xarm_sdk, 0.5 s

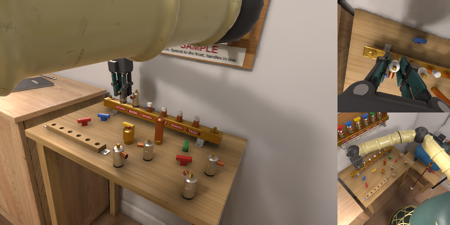R 726 278 864, 12 3 -99, 28 -96 1, 27. Camera 283 -379 1131, 68 61 -40, 70 -71 9
arm.set_servo_cartesian([726.4, 277.9, 864.2, 179.7, -6.9, 16.2])
arm.set_gripper_position(204)

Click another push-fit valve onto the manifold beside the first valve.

arm.set_servo_cartesian([725.7, 277.9, 856.7, 179.8, -6.9, 16.2])
arm.set_gripper_position(148)
